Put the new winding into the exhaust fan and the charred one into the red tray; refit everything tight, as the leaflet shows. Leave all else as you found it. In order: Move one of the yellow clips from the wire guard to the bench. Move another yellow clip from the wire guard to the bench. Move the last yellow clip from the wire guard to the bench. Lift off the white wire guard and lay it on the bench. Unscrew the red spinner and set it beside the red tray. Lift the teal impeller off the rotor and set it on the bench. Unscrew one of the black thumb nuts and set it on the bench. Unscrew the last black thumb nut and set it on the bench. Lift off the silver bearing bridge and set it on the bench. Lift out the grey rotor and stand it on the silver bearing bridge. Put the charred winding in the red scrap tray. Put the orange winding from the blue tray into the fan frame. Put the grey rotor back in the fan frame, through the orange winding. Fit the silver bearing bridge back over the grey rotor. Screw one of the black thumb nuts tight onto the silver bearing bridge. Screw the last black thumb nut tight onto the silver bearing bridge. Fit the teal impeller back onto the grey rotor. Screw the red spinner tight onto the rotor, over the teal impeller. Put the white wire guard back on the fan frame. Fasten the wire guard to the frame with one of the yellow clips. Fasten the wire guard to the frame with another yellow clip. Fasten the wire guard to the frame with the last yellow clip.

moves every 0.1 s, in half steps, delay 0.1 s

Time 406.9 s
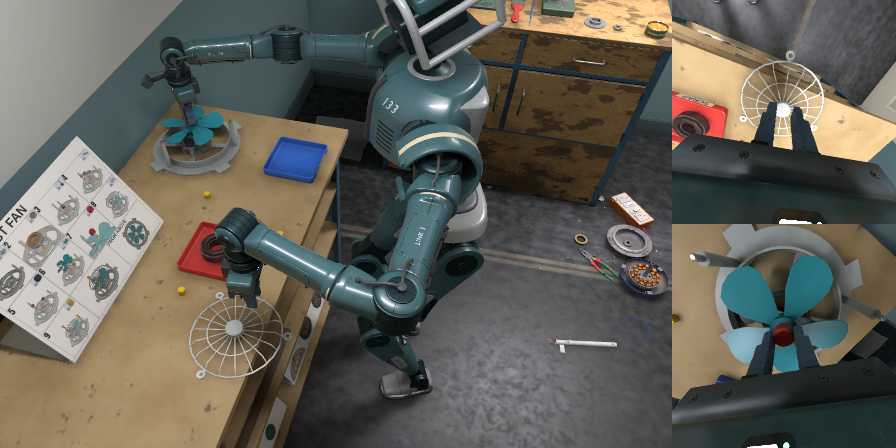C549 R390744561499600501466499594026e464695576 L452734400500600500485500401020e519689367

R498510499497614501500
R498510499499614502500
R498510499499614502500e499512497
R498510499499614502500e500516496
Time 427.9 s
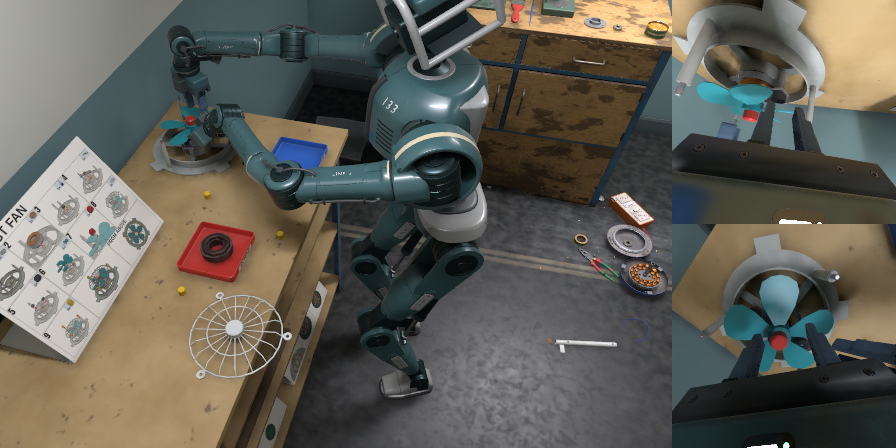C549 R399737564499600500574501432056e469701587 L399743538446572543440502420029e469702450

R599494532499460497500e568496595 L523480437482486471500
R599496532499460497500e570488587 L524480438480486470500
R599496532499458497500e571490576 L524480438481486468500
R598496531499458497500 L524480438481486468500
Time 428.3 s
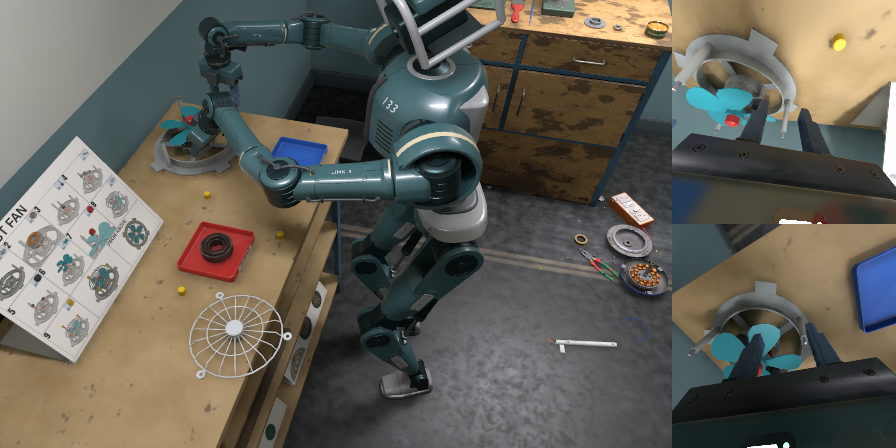C549 R420735571499600501590501456056e483702607 L404740525458587528448503415040e468696446

R593496531499460497500 L523480437482486471500
R562498520499474497500 L524480438482486471500
R527500509 L525480441482488471500
L516488461489492480500
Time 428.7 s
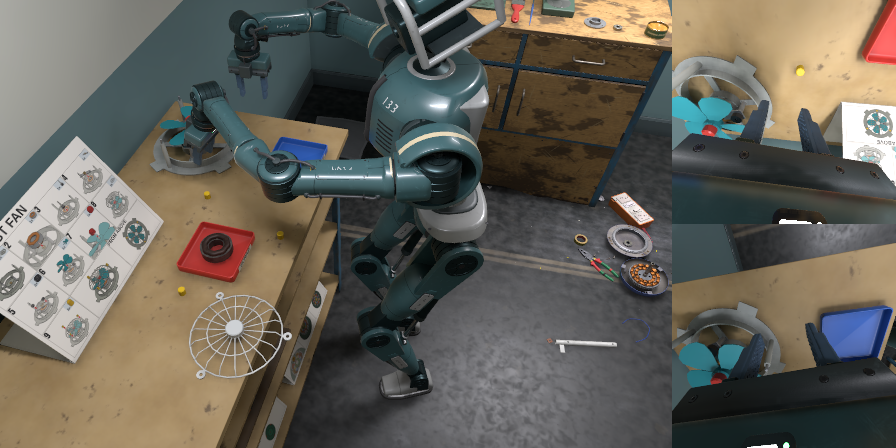C549 R437734577499600500598501480056e497700618 L409735512476596513457501410040e467691445

R500502500498498499500 L505496484
hold
hold
R500500500500456500500 L525498461498494499520
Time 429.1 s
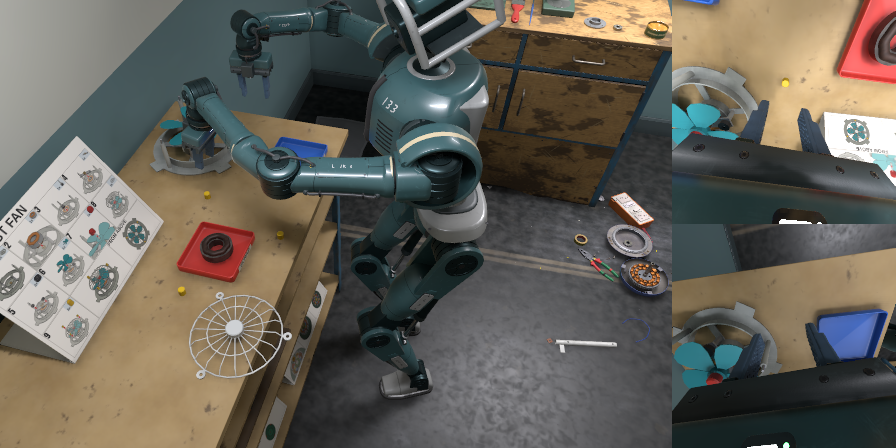C549 R438735577500600500598500481056e497700619 L411734507484598507461501408040e467689445

R500500500500412500500 L549494420498486496500
R499498497500390500500 L561492394498482496500
R498500499500388500500 L564492398499484497500
R499502502500388500500 L564492401500484496500e528512389
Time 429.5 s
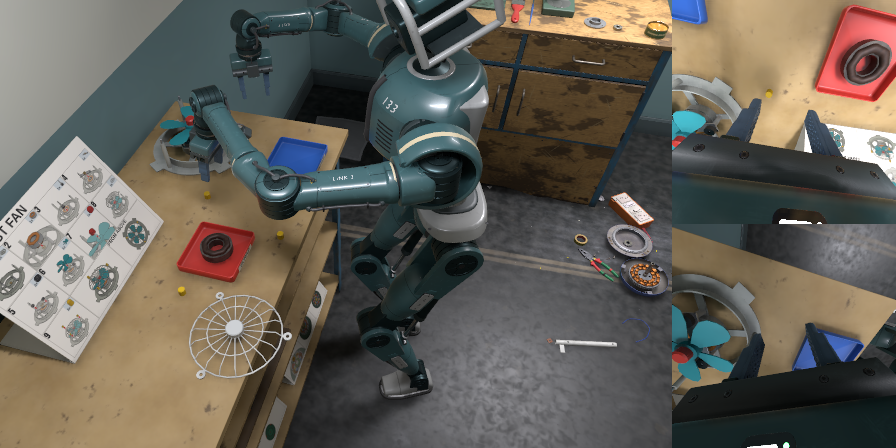C549 R438734577500600500595500531056e497700619 L419733494485599505468500405060e468689428

R500500500499388502500e501494503 L563492400499484495500e536514398
R500500500499386502500 L564494398499482495500
R500498500501386503500 L563492400499482495500
R502502501502388501500 L563494400499484495500
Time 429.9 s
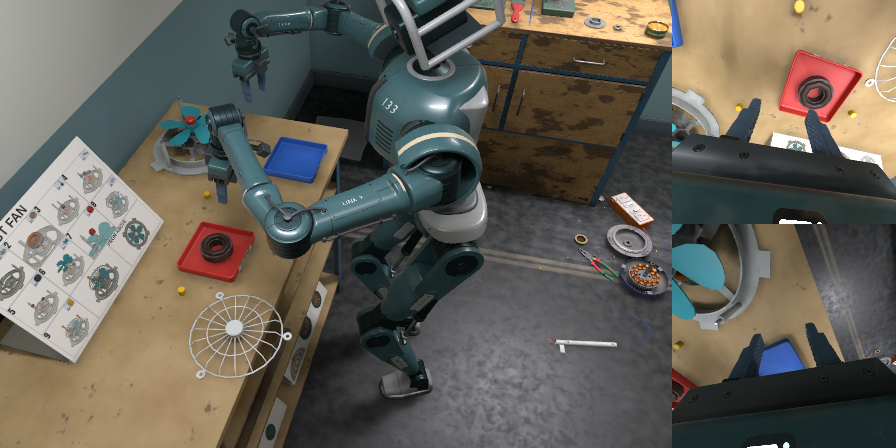C549 R437734577500600499543501590056e497699619 L432731473486599503479500402060e475692407

R500500500500388500500 L563492400499484495500
R500500500500388500500 L564492398499482495500
R500500500500388500500 L564492398499482495500
R500500500500388500500 L564492401500484496500
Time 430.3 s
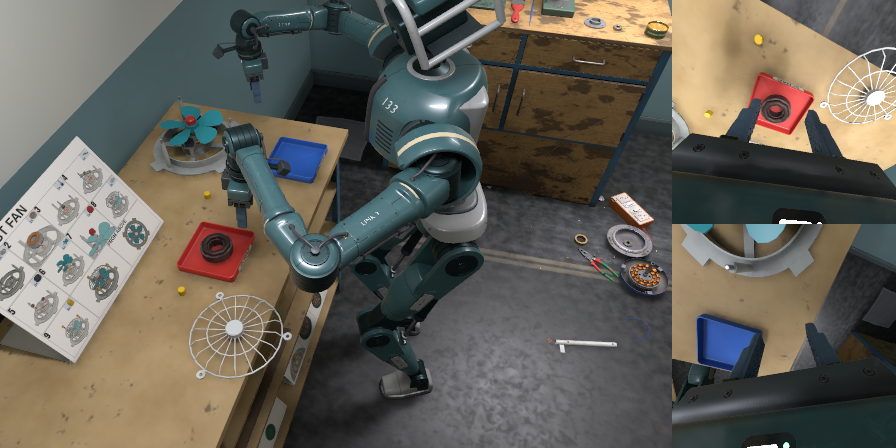C549 R437735577500600500465500594056e497699619 L444729453489599501491500400060e487692388

R500500500500388500500 L564492401500484496500
R500500500499386502500 L563492400500484496500
R500500500499386502500 L563492400499484495500
R500500500500388500500 L563492400499482495500
